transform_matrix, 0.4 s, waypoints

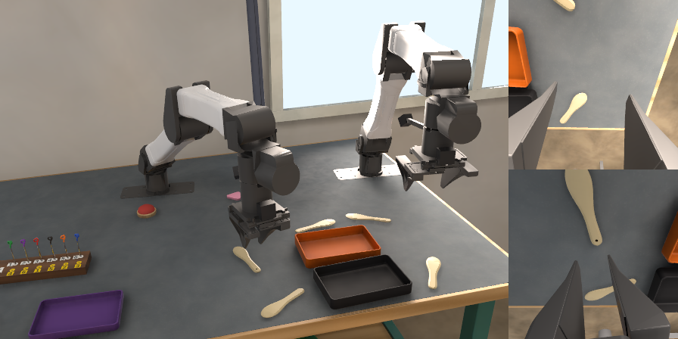R 461 -75 890, 8 2 -100, -32 95 0, 31. L 398 298 948, 1 2 -100, 5 100 2, 75. Camera 1249 -126 1405, -91 7 -42, 10 99 -4
right matrix: -0.945 -0.316 0.084 0.461 -0.316 0.949 0.023 -0.075 -0.087 -0.004 -0.996 0.890; gripper: 0.031
left matrix: -0.999 0.054 0.009 0.398 0.054 0.998 0.018 0.298 -0.008 0.018 -1.000 0.948; gripper: 0.075

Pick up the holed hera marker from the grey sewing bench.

right matrix: -0.930 -0.366 0.020 0.459 -0.367 0.930 -0.014 -0.073 -0.014 -0.020 -1.000 0.832
